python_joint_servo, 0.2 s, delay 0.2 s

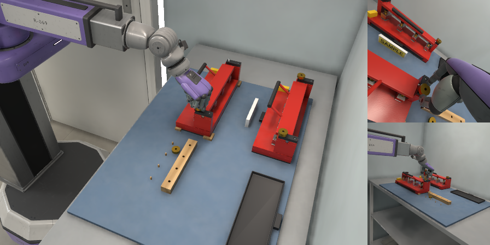R joints -8 86 78 -6 -51 13, 711 93 130, -2 3 -100, 100 -4 -2, 6, tips 15 27 122, 16 62 122, 7 33 70, -8 29 65, -17 31 57. Torso joints 668. Base. Camera 1026 -629 820, -33 64 -69, 89 46 0
arm.servo_j([-0.138, 1.508, 0.078, -0.109, -0.886, 0.228])
arm.gripper.move(0.006)
arm.move_thumb(0.015, 0.027, 0.122)
arm.move_index(0.016, 0.062, 0.122)
arm.move_middle(0.007, 0.033, 0.070)
arm.move_ring(-0.008, 0.029, 0.065)
arm.move_little(-0.017, 0.031, 0.057)
torso.move(0.668)
base.move(0.000, 0.000, 0.000)

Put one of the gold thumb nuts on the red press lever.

arm.servo_j([-0.279, 1.512, 0.121, -0.597, -1.292, 1.315])
arm.gripper.move(0.000)
arm.move_thumb(0.017, 0.040, 0.118)
arm.move_index(0.017, 0.053, 0.120)
arm.move_middle(0.007, 0.032, 0.070)
arm.move_ring(-0.008, 0.029, 0.064)
arm.move_little(-0.016, 0.031, 0.058)
